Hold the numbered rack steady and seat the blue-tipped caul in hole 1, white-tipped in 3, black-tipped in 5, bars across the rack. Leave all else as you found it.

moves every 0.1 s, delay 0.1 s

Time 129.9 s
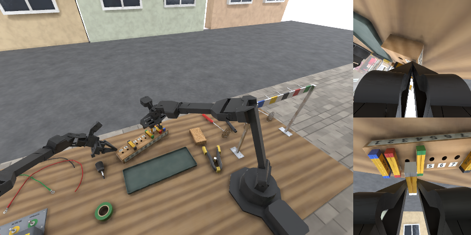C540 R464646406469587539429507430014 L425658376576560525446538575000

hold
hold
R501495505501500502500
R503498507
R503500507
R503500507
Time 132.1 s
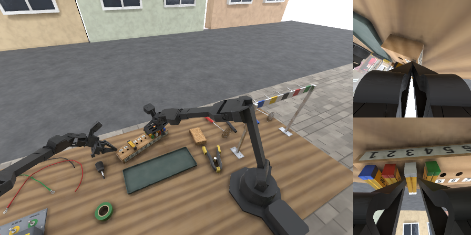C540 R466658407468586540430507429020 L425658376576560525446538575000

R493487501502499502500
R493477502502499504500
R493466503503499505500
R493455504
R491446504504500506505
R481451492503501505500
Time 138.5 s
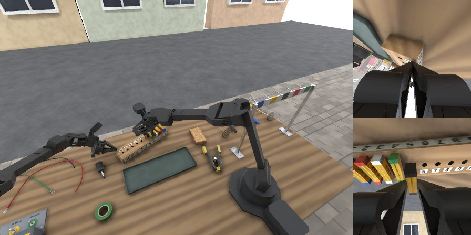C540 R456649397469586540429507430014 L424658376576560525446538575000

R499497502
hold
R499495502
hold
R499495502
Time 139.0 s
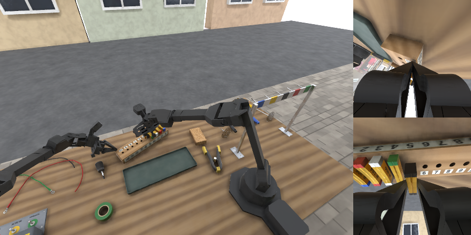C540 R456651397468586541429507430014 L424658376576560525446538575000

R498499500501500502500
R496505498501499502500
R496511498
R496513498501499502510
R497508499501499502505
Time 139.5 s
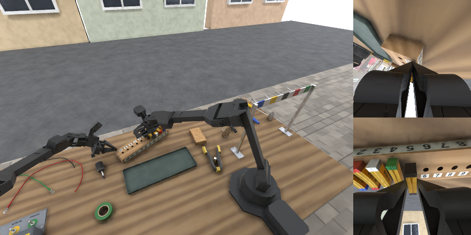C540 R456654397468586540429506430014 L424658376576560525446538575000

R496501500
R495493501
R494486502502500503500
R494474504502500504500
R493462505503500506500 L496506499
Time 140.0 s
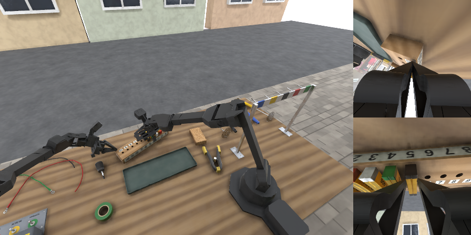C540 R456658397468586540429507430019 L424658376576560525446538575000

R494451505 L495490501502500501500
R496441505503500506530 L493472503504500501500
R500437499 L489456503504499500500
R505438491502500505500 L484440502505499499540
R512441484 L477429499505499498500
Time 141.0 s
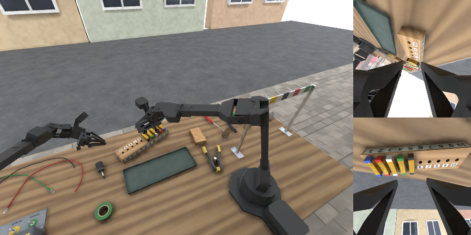C540 R462636391467585541429507430049 L414641373576560525445538574035

hold
hold
hold
hold
hold
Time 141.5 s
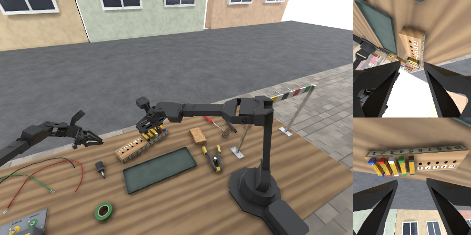C540 R464635390467585541429507430049 L413639373576560524446539575040

hold
hold
hold
hold
hold
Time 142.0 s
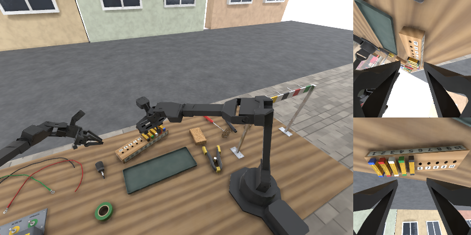C540 R464635390467585541429507430049 L413639373576560524446539575040

done
